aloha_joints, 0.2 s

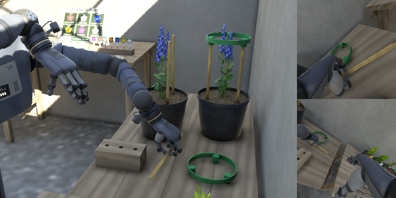R joints 115 36 -81 124 84 -97 86, 433 -83 355, 0 0 -100, 100 0 0, 96, tips 15 -12 123, 21 106 124, 4 106 125, -13 107 122, -28 104 102. L joints 71 40 -84 89 43 -63 62, 644 190 55, 0 0 -100, -100 -5 0, 1, tips 17 -34 107, 19 -57 108, 7 -44 64, -10 -42 57, -22 -41 52. Torso joints 574. Base. Camera 981 -790 686, -36 86 -37, 92 39 0
[1.244, 0.691, -1.471, 1.550, 0.756, -1.096, 1.082, 0.01, 0.017, -0.034, 0.107, 0.019, -0.057, 0.108, 0.007, -0.044, 0.064, -0.010, -0.042, 0.057, -0.022, -0.041, 0.052, 2.015, 0.632, -1.407, 2.160, 1.460, -1.697, 1.507, 1.00, 0.015, -0.012, 0.123, 0.021, 0.106, 0.124, 0.004, 0.106, 0.125, -0.013, 0.107, 0.122, -0.028, 0.104, 0.102, 0.574, 0.000, 0.000, 0.000]

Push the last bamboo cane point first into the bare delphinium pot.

[1.264, 0.710, -1.471, 1.598, 0.724, -1.104, 1.061, 0.00, 0.018, -0.038, 0.105, 0.020, -0.053, 0.106, 0.007, -0.044, 0.064, -0.010, -0.043, 0.057, -0.021, -0.041, 0.052, 2.015, 0.633, -1.406, 2.161, 1.460, -1.698, 1.509, 1.00, 0.015, -0.012, 0.123, 0.021, 0.106, 0.124, 0.004, 0.106, 0.125, -0.013, 0.107, 0.122, -0.028, 0.104, 0.102, 0.574, 0.000, 0.000, 0.000]
